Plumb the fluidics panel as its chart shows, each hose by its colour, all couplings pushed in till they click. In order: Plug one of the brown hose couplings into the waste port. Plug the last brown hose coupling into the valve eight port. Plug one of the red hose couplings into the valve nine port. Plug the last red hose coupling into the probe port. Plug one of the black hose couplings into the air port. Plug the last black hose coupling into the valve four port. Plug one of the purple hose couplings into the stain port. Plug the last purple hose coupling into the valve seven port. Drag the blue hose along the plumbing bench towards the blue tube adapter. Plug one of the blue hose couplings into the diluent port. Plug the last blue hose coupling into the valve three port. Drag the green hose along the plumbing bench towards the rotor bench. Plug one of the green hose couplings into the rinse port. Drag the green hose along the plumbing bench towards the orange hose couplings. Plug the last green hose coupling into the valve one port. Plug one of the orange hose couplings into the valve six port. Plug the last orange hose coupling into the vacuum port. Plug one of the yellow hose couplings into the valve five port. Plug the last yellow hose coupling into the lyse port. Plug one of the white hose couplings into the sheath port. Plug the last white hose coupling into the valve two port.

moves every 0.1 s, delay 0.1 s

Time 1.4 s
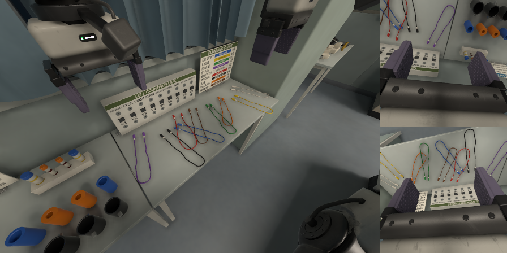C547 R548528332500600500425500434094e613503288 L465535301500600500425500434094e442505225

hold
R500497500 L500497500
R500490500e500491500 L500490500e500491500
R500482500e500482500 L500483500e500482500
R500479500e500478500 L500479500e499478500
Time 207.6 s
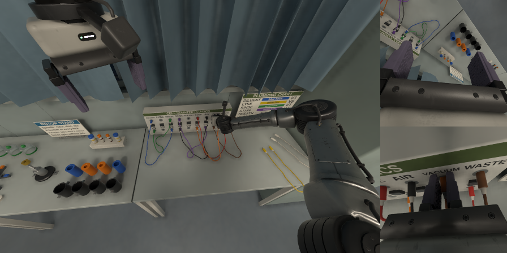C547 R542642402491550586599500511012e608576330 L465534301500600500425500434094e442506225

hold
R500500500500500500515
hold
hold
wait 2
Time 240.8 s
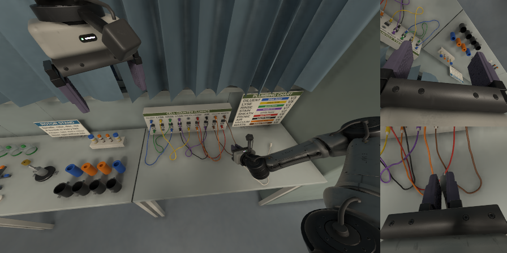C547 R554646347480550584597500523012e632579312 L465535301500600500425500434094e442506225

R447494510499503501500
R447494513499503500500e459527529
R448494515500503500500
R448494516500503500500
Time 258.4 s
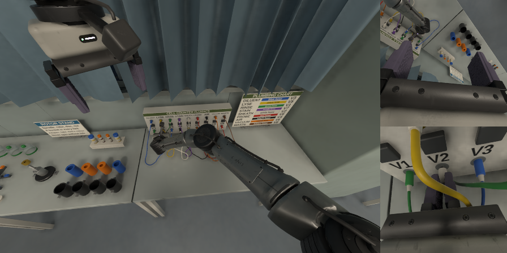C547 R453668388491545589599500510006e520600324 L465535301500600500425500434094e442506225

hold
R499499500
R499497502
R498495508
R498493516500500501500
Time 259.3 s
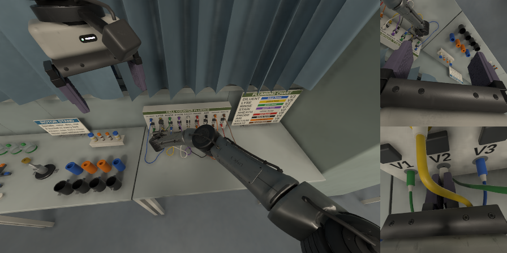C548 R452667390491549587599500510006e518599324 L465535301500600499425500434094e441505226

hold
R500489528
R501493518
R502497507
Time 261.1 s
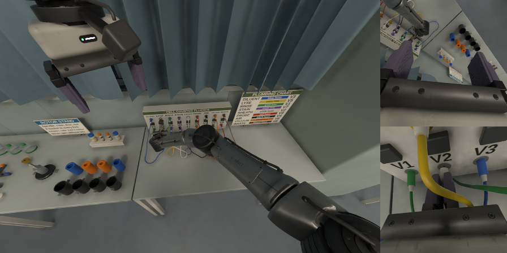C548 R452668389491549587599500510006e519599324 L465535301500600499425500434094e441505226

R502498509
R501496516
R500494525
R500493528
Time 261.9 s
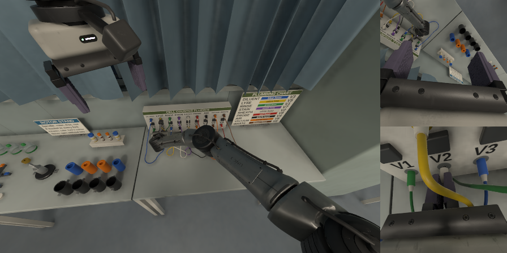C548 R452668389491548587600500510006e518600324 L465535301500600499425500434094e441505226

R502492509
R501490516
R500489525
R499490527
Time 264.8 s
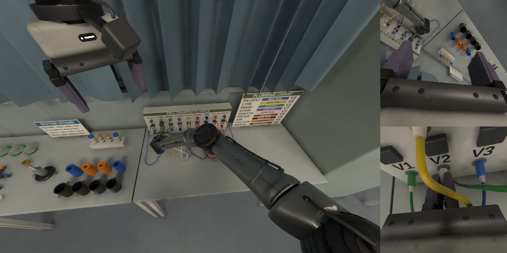C547 R453667388490546588599501511006e520599324 L465535301500600500425500434094e442506225

R502498508
R501496514
R501496516
hold
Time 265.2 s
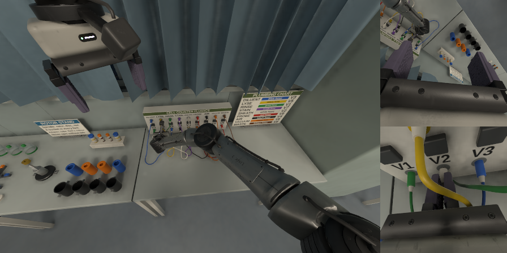C548 R453667389491547588599500511006e520599324 L465535301500600500425500434094e442505226

hold
hold
R501492523
R501491528
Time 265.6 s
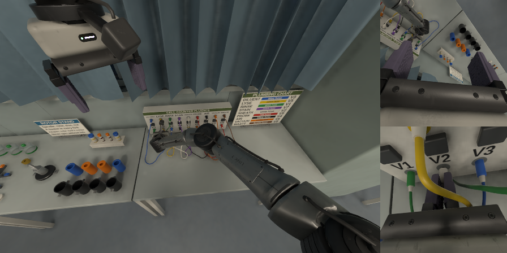C548 R453667389491548587599500511006e520599324 L465535301500600500425500434094e442505226

R501490529
hold
hold
hold
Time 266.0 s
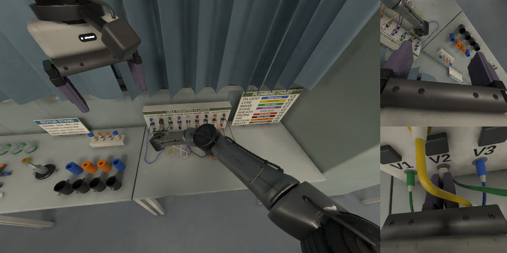C548 R452667390491549587599500511006e519599325 L465535301500600499425500434094e442505226

R502494517
R502497507
R502498504
hold
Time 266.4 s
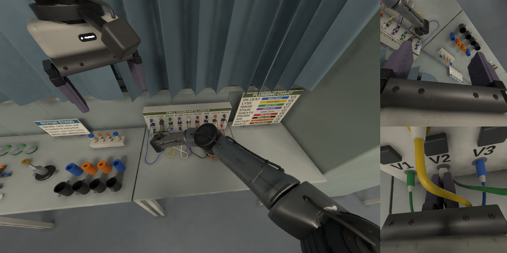C547 R453667388490547588599500511006e521599324 L465535301500600500425500434094e442506225

hold
hold
R502498505
R503497508
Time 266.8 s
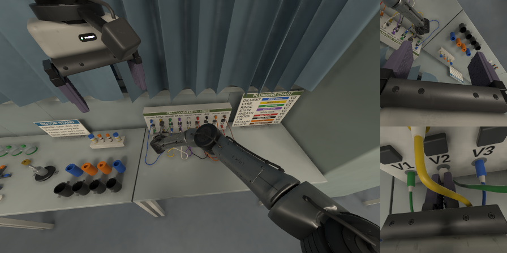C547 R453667388490546588599501511006e521599324 L465535301500600500425500434094e442506225

R504494518
R504490527
R504489529
hold
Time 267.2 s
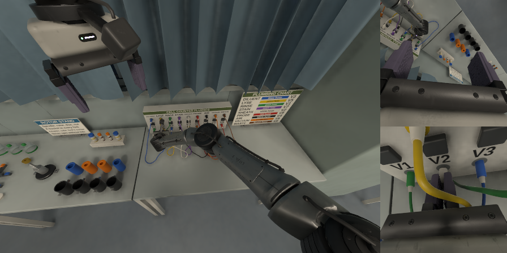C548 R453667390490549586599501511006e520599325 L465535301500600499425500434094e442505226

hold
hold
R502495513
R501499503e496502498
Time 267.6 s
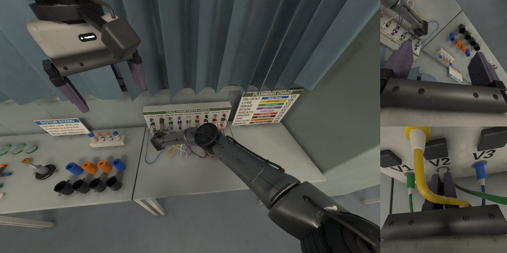C548 R453667390490548587599500511006e521599325 L465535301500600500425500434094e442505226

R500500500
hold
hold
hold
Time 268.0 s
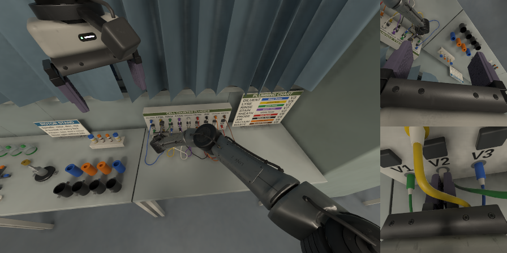C547 R453667389491546588599500510005e520599324 L465535301500600500425500434094e442506225

R500500500500500500518
hold
R500500500
hold
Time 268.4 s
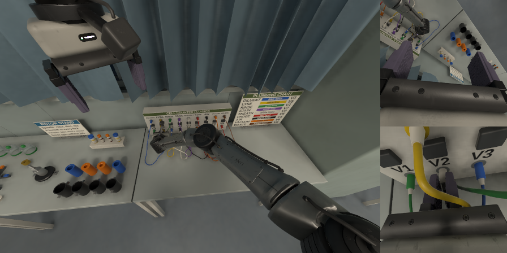C547 R453667389491546588599500510020e520599324 L465535301500600500425500434094e442506225

hold
hold
R500499499
R500492491
R497485483
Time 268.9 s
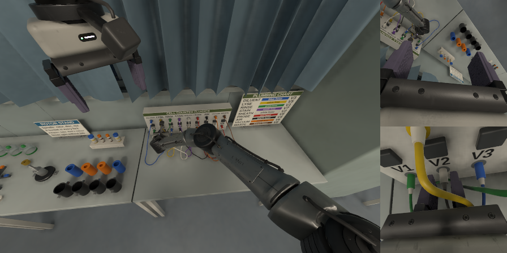C547 R453666388491546588599500510023e521598325 L465535301500600500425500434094e442506225

R486483478
R477484476
R480478469
R493469466501500500500
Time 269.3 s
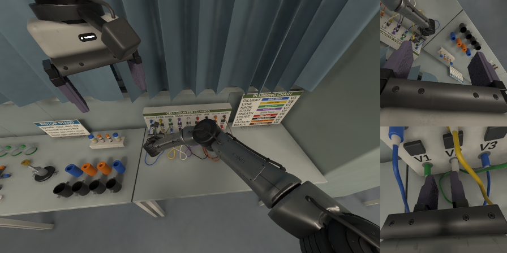C547 R446658377490546588599501510023e519592325 L465535301500600500425500434094e442506225

R507466465505500500500e510472511
R515467464508500500500e510472510
R519469462511501501500
R520471464513501501500
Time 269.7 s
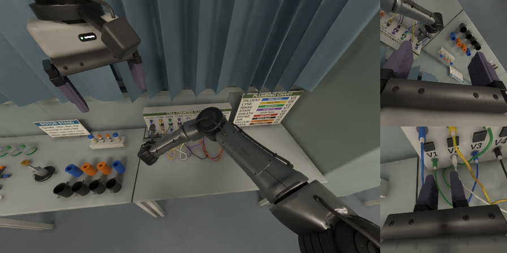C547 R451643361490536593599500510023e523581329 L465535301500600500425500434094e442506225

R518477471511500501500
R513483480508500501500
R507491490
R502497497502501500500
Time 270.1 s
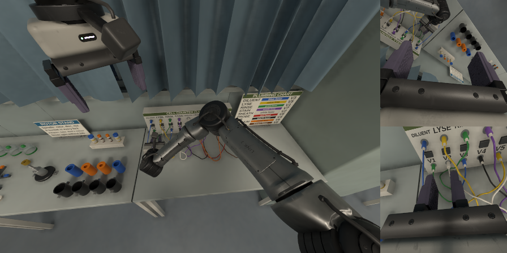C547 R457636352490525596599501511023e524577330 L465535301500600500425500434094e442506225

hold
hold
hold
hold
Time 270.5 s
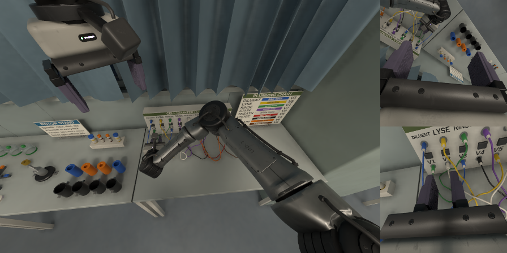C547 R457636352490524596599500510023e524578330 L465535301500600500425500434094e442506225

hold
hold
hold
hold
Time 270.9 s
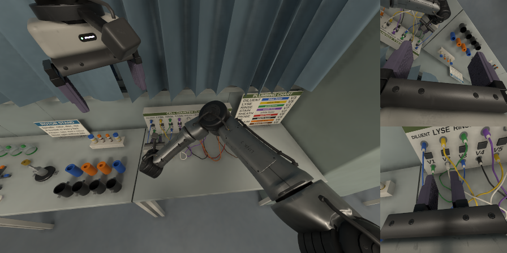C547 R457636352490524597599500510023e524578330 L465535301500600500425500434094e442506225

hold
hold
hold
hold
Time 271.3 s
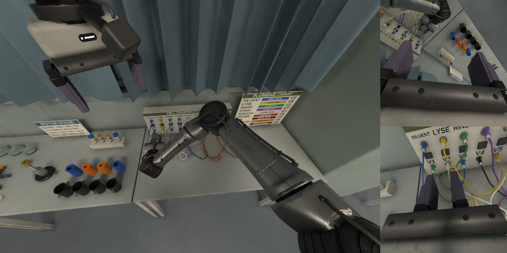C547 R457636352490524597599500510023e524578330 L465535301500600500425500434094e442506225

done
